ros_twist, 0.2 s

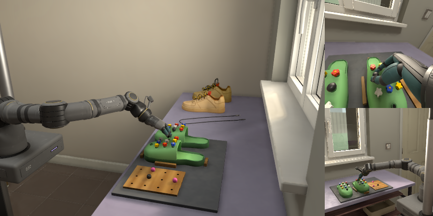R 639 264 114, 36 46 -81, 79 -61 0, 6, tips 13 26 105, 13 52 106, 6 36 57. Base. Camera 919 -798 617, -26 91 -33, 96 27 -1

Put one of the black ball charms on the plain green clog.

twist: {linear: {x: 0.000, y: 0.003, z: -0.005}, angular: {x: 0.00, y: 0.00, z: 0.00}}
gripper: {position: 0.000}
thumb: {thumb_x: 0.000, thumb_y: 0.000, thumb_z: 0.000}
index: {index_x: 0.000, index_y: 0.000, index_z: 0.000}
middle: {middle_x: 0.000, middle_y: 0.000, middle_z: 0.000}
cmd_vel: {linear: {x: 0.000, y: 0.000}, angular: {z: 0.00}}
